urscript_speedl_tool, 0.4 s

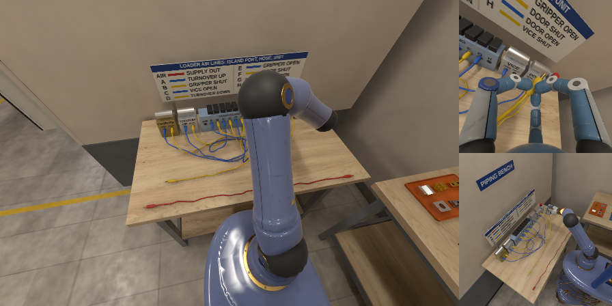R 277 455 644, -6 38 92, 99 -10 11, 8, tips 0 -14 132, 7 4 129, -12 7 133. Base. Head -12 52. Camera 710, 0 79 62, 100 0 0

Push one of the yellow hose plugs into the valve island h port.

speedl(in_tool([-0.143, -0.033, 0.219, 0.86, -0.26, 0.00]), a=5)
rq_move(255)
set_thumb([0.000, 0.000, 0.000])
set_index([0.007, 0.005, 0.007])
set_middle([-0.003, 0.000, 0.000])
set_base([0.000, 0.000, 0.000])
set_head([0.00, 0.00])
